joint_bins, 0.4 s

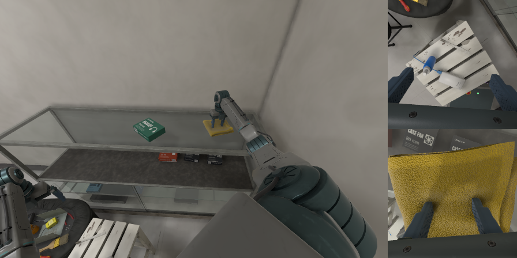R joints 33 49 66 41 -104 8, 574 -678 1054, 4 -1 -100, -45 -90 -1, 55. L joints 44 0 63 0 -107 0, 724 240 990, 0 0 -100, 0 -100 0, 110. Torso joints 894. Camera 120 -59 1617, 58 -52 -62, -67 -75 0

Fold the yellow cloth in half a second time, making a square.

113 141 137 147 127 177 129 128 128 128 128 128 128 255 128
